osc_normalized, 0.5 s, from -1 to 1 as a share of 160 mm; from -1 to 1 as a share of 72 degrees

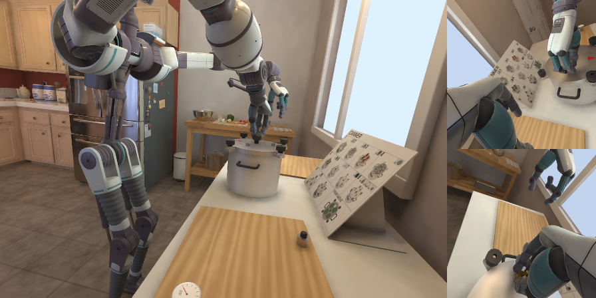R 610 10 1073, -5 -5 -100, 50 86 -6, 6, tips 19 45 153, 34 72 154, 9 71 154. L 690 253 1150, -1 0 -100, -62 78 0, 37, tips 21 -19 154, 21 -97 155, 9 -55 93. Base. Camera 646 -895 1213, -18 96 -24, 98 20 8

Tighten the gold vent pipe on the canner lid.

[-0.003, 0.006, -0.007, -0.007, -0.006, -0.414, 1.00, 0.009, 0.001, 0.000, 0.000, 0.000, 0.000, 0.000, 0.000, 0.000, 0.000, 0.000, 0.000, 0.000, 0.000, 0.000, 0.39, 0.000, 0.000, 0.000, 0.000, 0.000, 0.000, 0.000, 0.000, 0.000, 0.000, 0.000, 0.000]
